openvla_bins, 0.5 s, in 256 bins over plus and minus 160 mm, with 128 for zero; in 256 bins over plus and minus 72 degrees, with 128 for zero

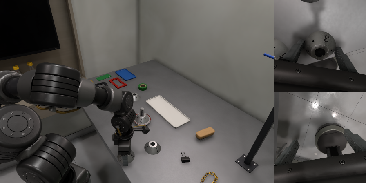R -156 295 438, 0 83 56, -40 52 -76, 110. L -48 271 778, 0 83 56, -1 56 -83, 75. Camera 674, 0 -83 -56

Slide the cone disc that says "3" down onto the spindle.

128 128 128 128 128 128 255 127 113 118 128 128 128 167
